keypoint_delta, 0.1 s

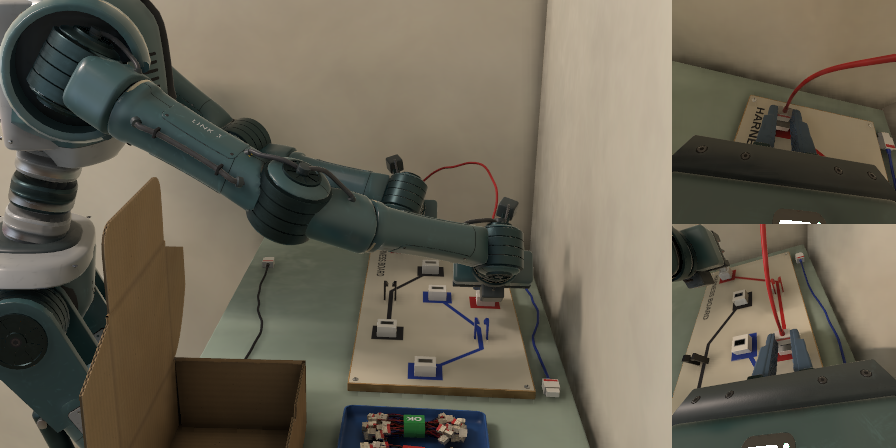R 233 504 1248, 9 55 83, 100 -1 -10, 19. L 122 503 1500, 6 56 83, 100 1 -8, 19. Base. Camera 1335, 0 31 95, 100 0 0

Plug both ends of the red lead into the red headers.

R501515501517503496479503500 L501511503481505498519505495
